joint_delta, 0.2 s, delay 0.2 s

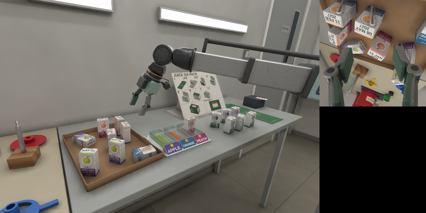R joints 47 97 144 145 1 -71 122, 634 -609 173, 32 -31 -90, -14 92 -36, 59. Torso joints 641. Base. Camera 906 -25 386, -52 -80 -31, -84 53 3

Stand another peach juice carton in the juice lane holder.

R478476552552552407751500
